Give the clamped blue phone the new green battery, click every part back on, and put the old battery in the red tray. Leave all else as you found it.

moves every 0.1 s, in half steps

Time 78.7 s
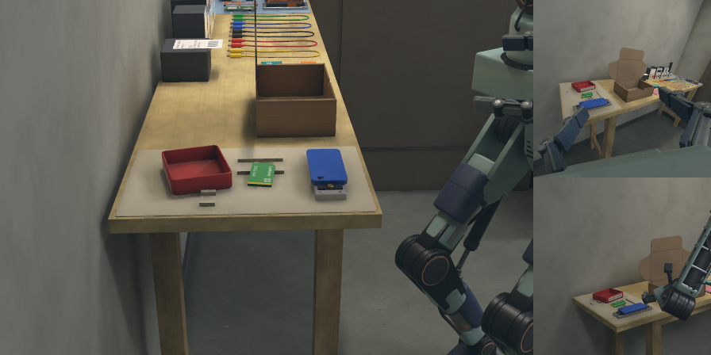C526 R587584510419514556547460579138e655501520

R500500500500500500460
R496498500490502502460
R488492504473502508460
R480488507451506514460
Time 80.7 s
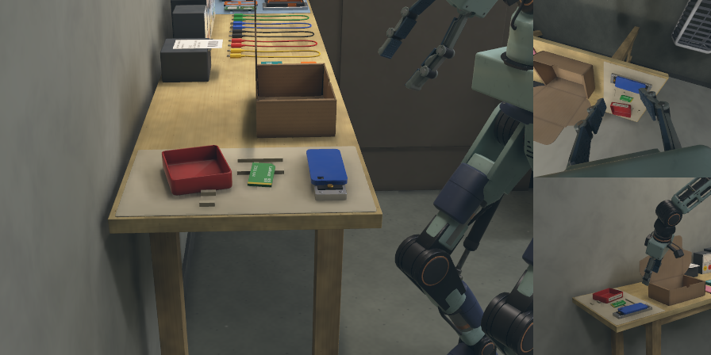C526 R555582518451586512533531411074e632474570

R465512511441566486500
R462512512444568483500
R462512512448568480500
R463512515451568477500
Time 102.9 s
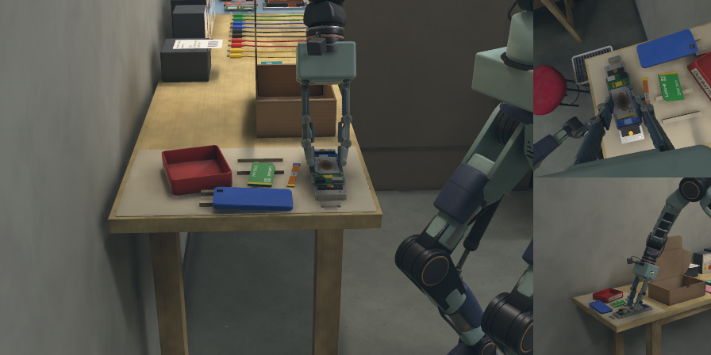C526 R525620517500591458400500500039e591499537

hold
R500502500500500500495
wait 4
R500490500
R498476499500502500500
R487462495502510501500
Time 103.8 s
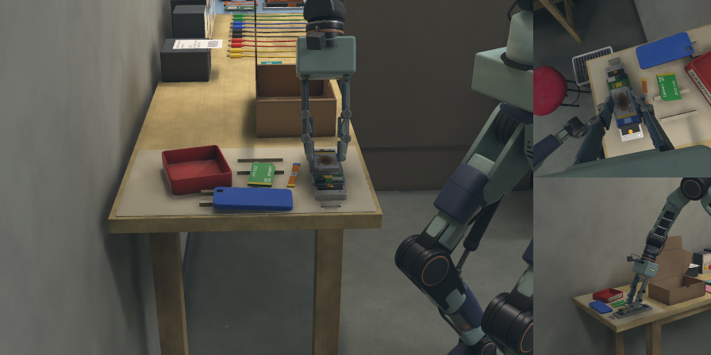C526 R525618517500591458400500500039e593498538

R472464488503518499500
R440470488504528500500
R411476491503538499500
R395484493503540499500
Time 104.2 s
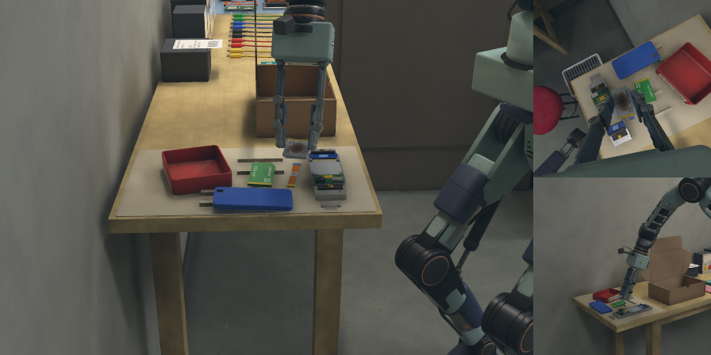C526 R510611515491592462403501524039e592500536

R390490498502540501500e462546476
R389494501501540503500e459550479
R389498501498540504500e456552486
R391502507498540506500e455552494
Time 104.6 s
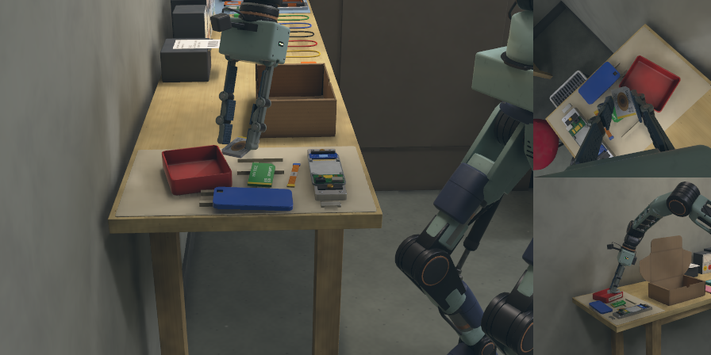C526 R486610515481592467414500551039e583511531

R396506511496542505500e456554497
R421512513496536505500
R449514513496528505500
R477508508498516506500
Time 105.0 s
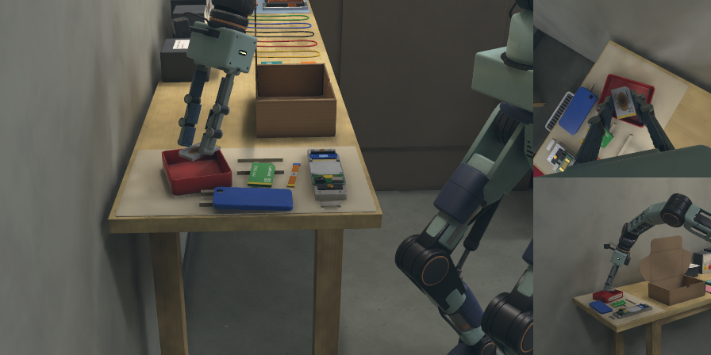C526 R471613517471591471429500570039e575521531

R492502503499506502500
hold
hold
R498522499
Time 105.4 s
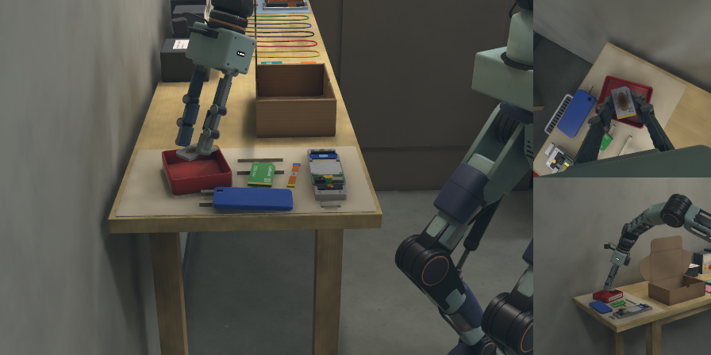C526 R471613517471591471429500571039e575521531

R495542496
R494548498
R498536499499500502500
R500524500
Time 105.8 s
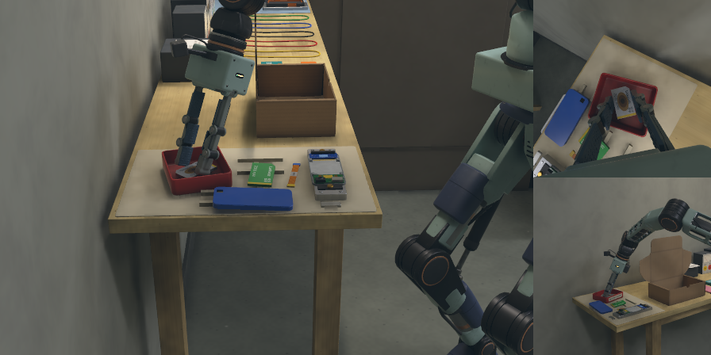C526 R470622517470591471429500571039e572525531

R500512500
R500504500
R501502498500500500510
R501500498500500500507
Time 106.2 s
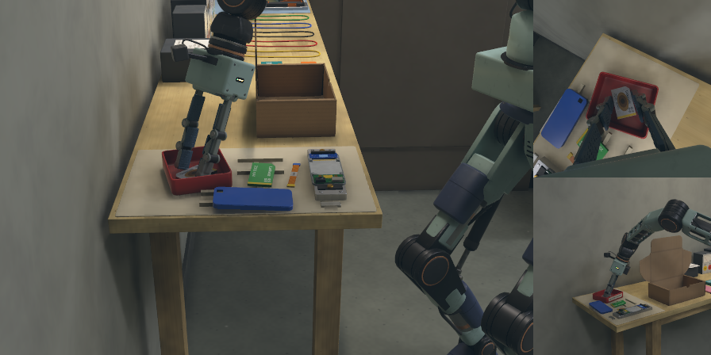C526 R470623517470591471429500571047e572526530

hold
hold
hold
hold
R500480500
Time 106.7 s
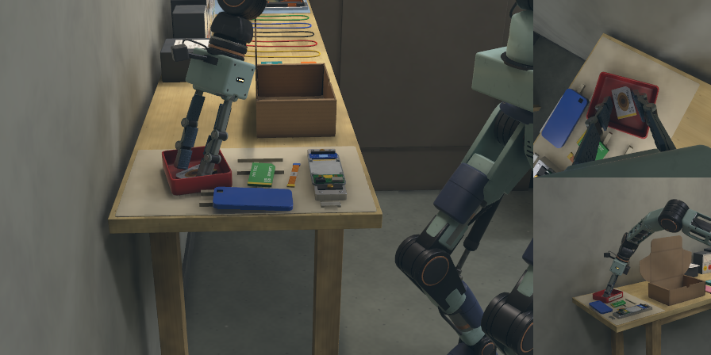C526 R470623517470591471429500571046e572526530

R500460500502498501500
R502448501507482503500
R504454502515464506506
R508470501524444510500e507492499
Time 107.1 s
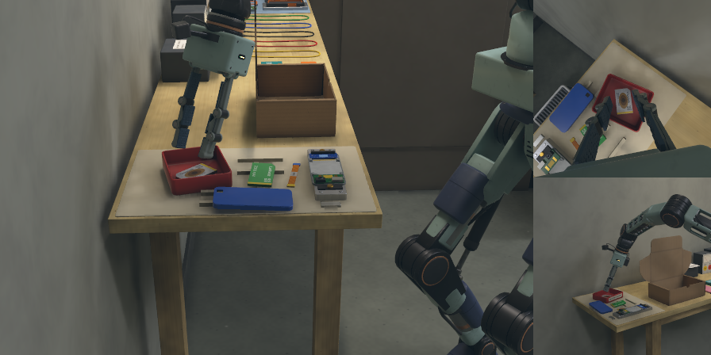C526 R470614517472592472421494560046e574521532

R515488500530430512500e507498494
R520498498531424513500e506496496
R520498500530420512500e507494499
R522498498528420510500
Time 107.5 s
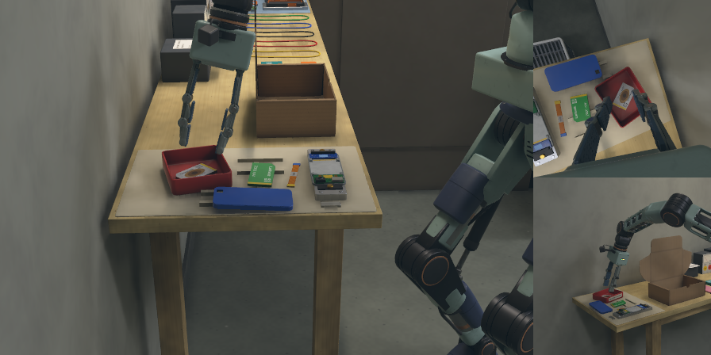C526 R475612516477595479403476498052e575520531

R523498497528420510500
R525498497527418509500
R527500498526418506500
R524502499524418504500
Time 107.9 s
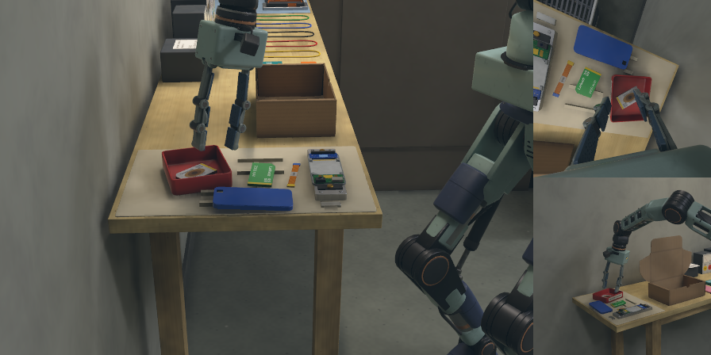C526 R480612516482597486424477439052e577518531

R525500497525420502500
R527502498523418501500e504498495
R526504496522418500500
R524504499520418498500
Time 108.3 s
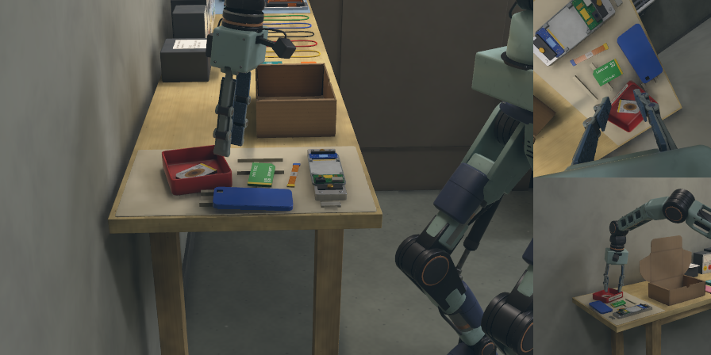C526 R486612515488599493475491404052e578517531

R524502499519418495500
R524502499518416494500
R525504497516416494500
R525506497516416494500
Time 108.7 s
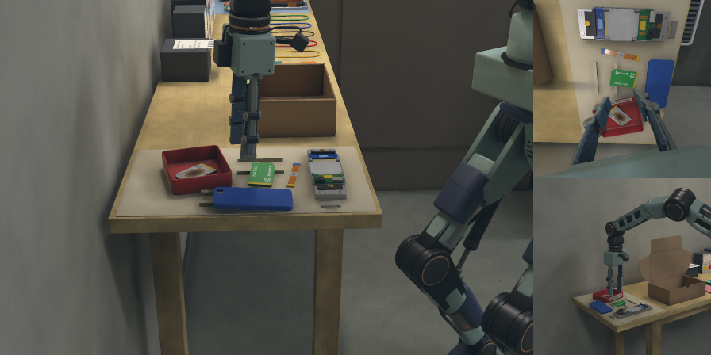C526 R491613515493600500530502405052e578516532

R524508499515416491500e499504497
R522508498514416488500
R520510498512416488500
R518512499512418488500
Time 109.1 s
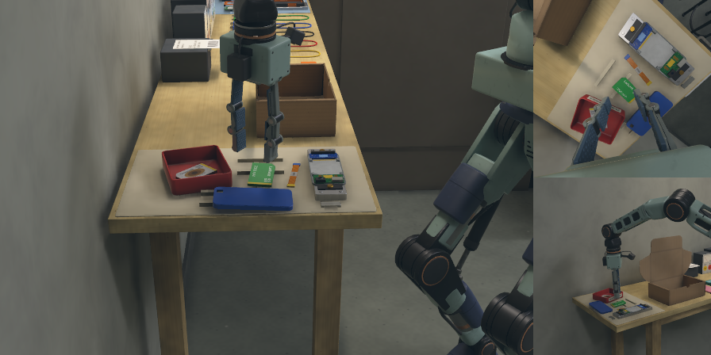C526 R496615515499600508585505448052e577516532

R515514500510424487500
R509514499507440488500
R504510500504458491500
R503506499502476494500
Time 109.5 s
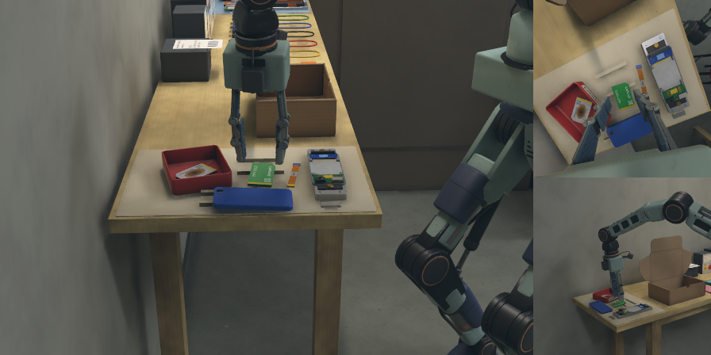C526 R498618514503599513599499486052e575518533

hold
hold
hold
hold
R502514496501502503500
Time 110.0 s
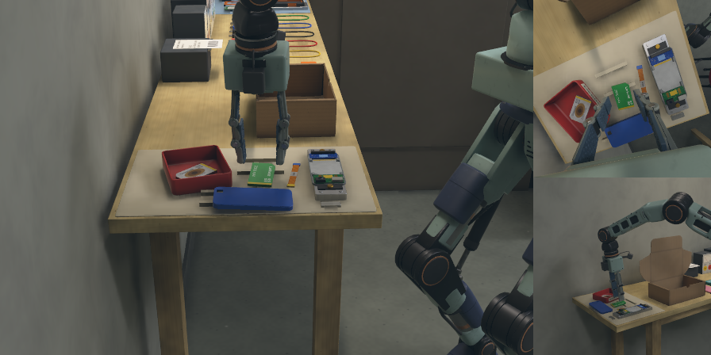C526 R498618514502599513599499487052e575519533

R503526493502502505500
R502528494
R500522500
R499516502
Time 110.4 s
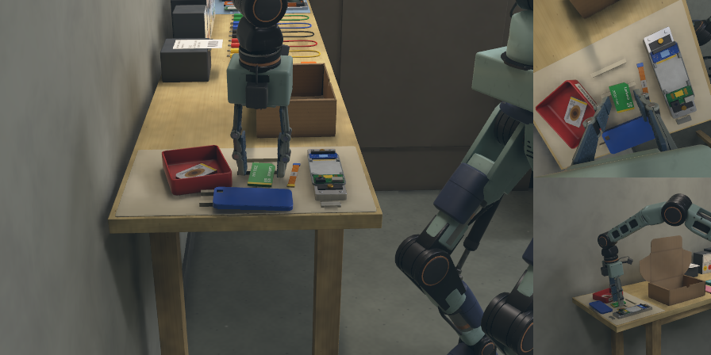C526 R498623514501599514599501486052e575520531

R500510500
hold
hold
R500500500500500500481
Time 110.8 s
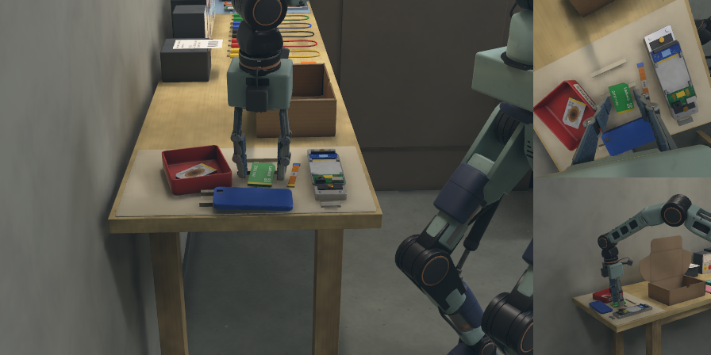C526 R498624514501599514599501486052e575521531

hold
hold
hold
hold
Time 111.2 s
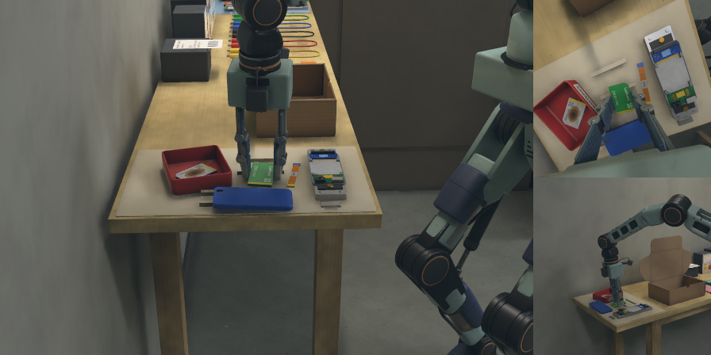C526 R498624514501599514599501486039e575521531

hold
R500500500500500500492
hold
hold
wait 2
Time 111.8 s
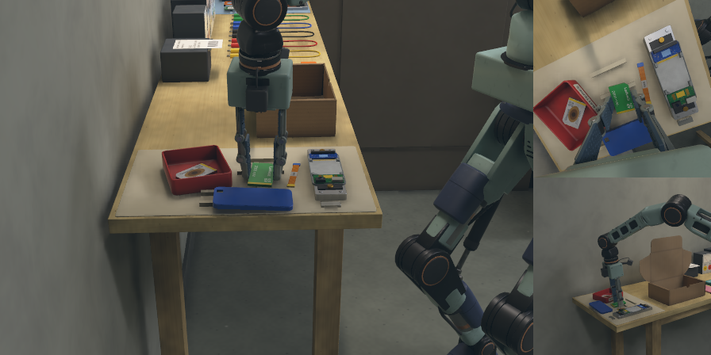C526 R498624514501599514599501486039e575521531

R499480502
R502460501499506502500
R506456500498532506500e519480495
R513470501497560507500
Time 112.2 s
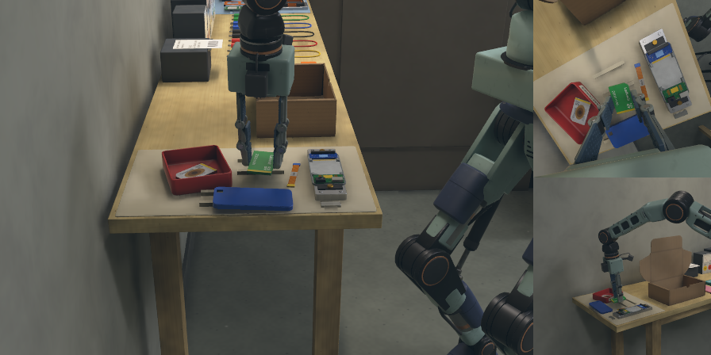C526 R499618514500599513597503476039e577517531

R519480501496576509500
R524486504496584509500
R527490503497584507500
R529492503497584507500
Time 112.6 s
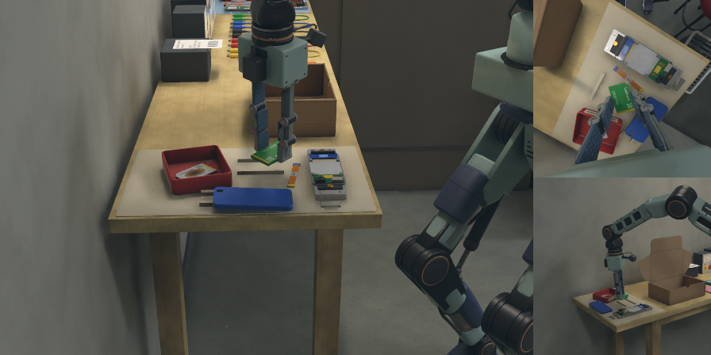C526 R504614514500599510566507425039e583513529

R531496504497586507500e534486482
R531496504497584507500e534488480
R532498502497584507500e534490482
R532500502498586506500e533492483
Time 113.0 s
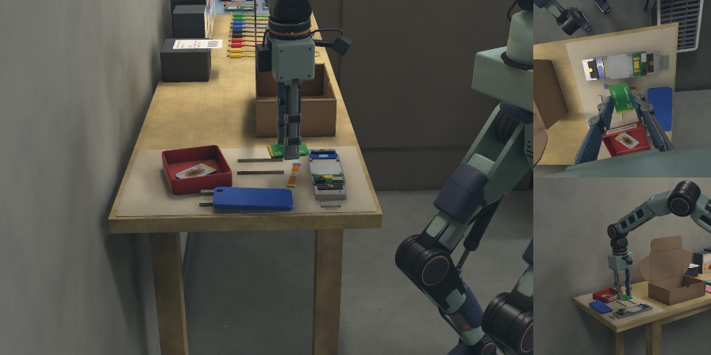C526 R509613515500600508516508402039e591510525

R533502503496586505500e531494483
R531502504496586505500
R531504504496586505500
R531506504497586503500
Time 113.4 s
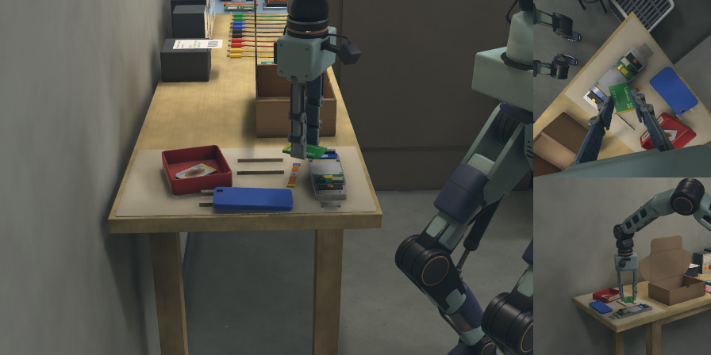C526 R517614516500600504446504416039e597508522

R532508502497586503500
R530510502497586501500e529506477
R525512502497584501500e525512476
R521516502497580501500e519514480
